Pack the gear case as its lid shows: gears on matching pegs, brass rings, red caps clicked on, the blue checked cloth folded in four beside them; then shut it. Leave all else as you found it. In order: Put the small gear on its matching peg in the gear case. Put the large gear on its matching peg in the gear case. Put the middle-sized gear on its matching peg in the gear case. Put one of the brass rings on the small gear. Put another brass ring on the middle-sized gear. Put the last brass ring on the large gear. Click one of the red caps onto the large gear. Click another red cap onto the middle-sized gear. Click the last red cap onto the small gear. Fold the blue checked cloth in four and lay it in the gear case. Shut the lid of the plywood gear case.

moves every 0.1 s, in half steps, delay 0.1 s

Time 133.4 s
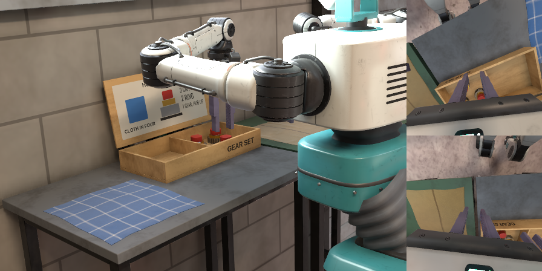C516 R559604633490598515417500445036e634543645 L510604611499600501411500454035e472550543

R397502511503522501500 L491506396496538498500
R397502511503522501500 L488506400496536498500
R397500511502522503500 L491504422497528499500
R397502511502522503500e404494475 L494504448497520499500
R396502514504522502500e399490464 L498504475497510499500
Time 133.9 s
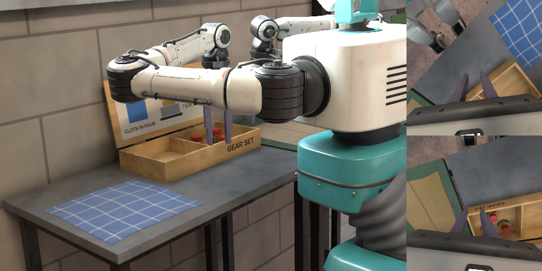C516 R531605636494598517407501463036e605542641 L507606586499600501401499484035e462551526

R396502514504522502500
R398502513502522503500
R404502511502520503500
R426502508502516503500
R451500506504510502500
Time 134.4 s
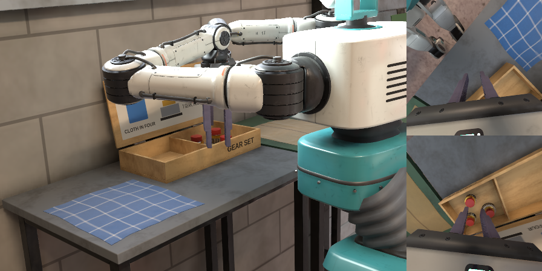C516 R503605639497598519401501483036e579543625 L507606584499600500401499486035e462551525

R477498506
R492498503501502502500
R499500503
hold
B499500501
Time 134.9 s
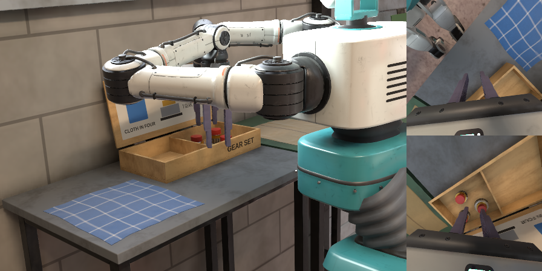C516 R499605640497598521401500487036e576543623 L507606584500600500401500486035e462551525

B494500511
B486500527
R498498497 L499498496 B478499543
R497496495 B472499554
B470498558
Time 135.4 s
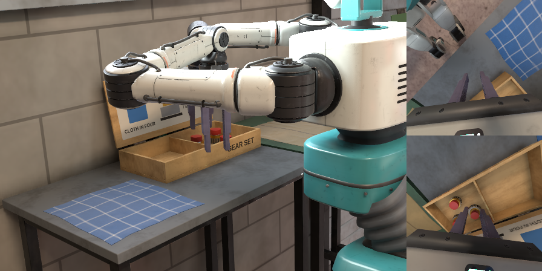C516 R492605625495598520403500477036e569543613 L505606570500600500403500477035e468551503

B472498554
B479499542
R501502502 B488500525
B498500511
R502502506 L499502503 B508500513
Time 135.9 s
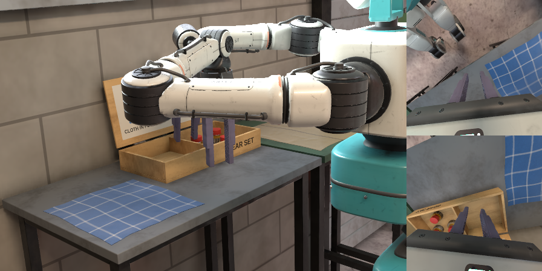C516 R485605599492598520408500462036e563543602 L507606547499600500408500462035e478551479

R499502503 B518500527
B527501543
B534502556
R497502499 B538502564
L499500498 B540502566
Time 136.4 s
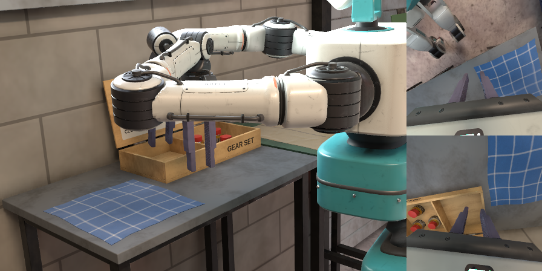C516 R458605586489598518416500446036e535543603 L488606539499600500416499446035e472551467

R499500498500498500500 B538502563
B533502555
R502498499 B526502544
R503498501 B518501530
R502498503 B508500514
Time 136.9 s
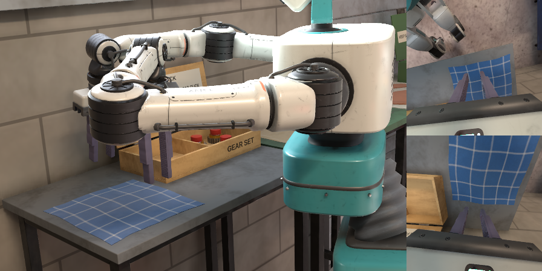C516 R432605567486598515427500431036e504543597 L471606526500600500427500431035e468551451

L502500503
R502498503
hold
R498502501500502500500
R500500500
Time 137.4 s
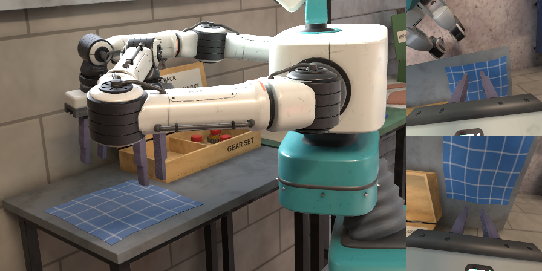C516 R431605566485598515428500430036e504543597 L471606525500600500428500431035e469551451

hold
hold
hold
R498518497 L499518498
R496540493 L497538495
R492562491500498500500 L494560492
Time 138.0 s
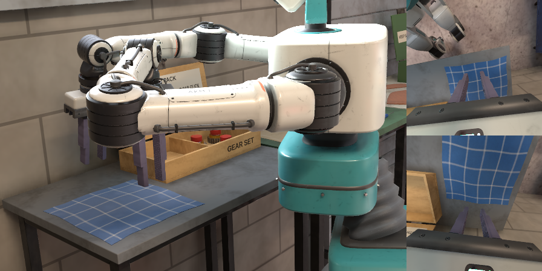C516 R431608566485598515428500431036e503545597 L470609525500600500428499431035e469554451

R492574488 L495574489500498500500
R493566490500498500500 L496564491
R496548493 L498546494
R498534497 L499534498
R499526498500498500491 L500526500502500499492
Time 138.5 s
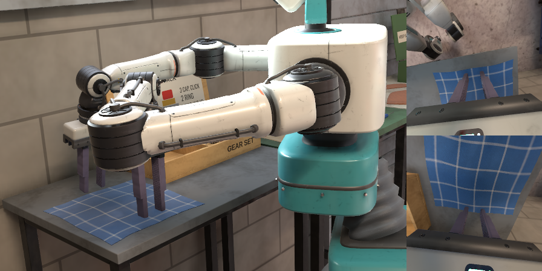C516 R429624563486598515429500430036e502554593 L469625523500600500429500430035e470561448

R498514501 L502514499
R499506503500500500482 L501506497500500500490
R498506504 L502506496
R498506504500502500490 L502506496499500498490
R498506504500500500491 L502506496499500498490
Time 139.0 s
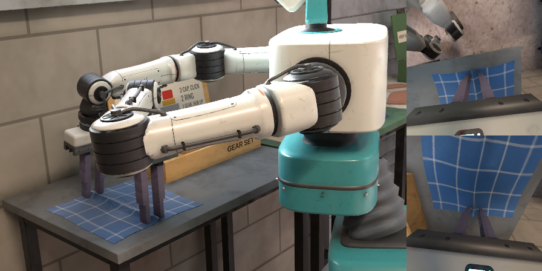C516 R429626563485598515429500429018e502554593 L469627523500600501429500430017e470562447

R496506505500500500491 L505506497499500498492
R496506505500500500491 L505506497499500498492
R496506505 L504506495499500498495
R497504507503502501490
R496504505503502501490
